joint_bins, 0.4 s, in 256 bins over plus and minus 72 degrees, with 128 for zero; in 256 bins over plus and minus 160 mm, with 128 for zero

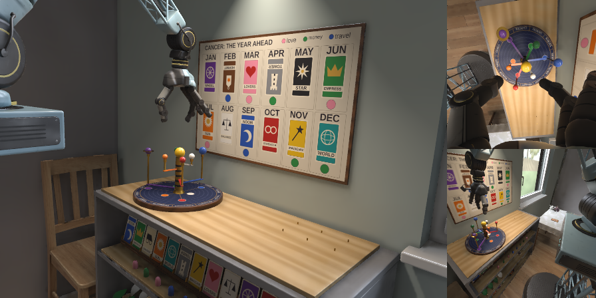R joints -22 32 -20 102 20 48 9, 721 98 1209, 3 8 -100, 95 -32 0, 74, tips 0 -50 176, 30 125 157, 0 47 178, -30 124 157. Torso joints 717. Camera -181 -782 1301, 80 58 -16, 59 -80 5

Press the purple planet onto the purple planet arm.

done
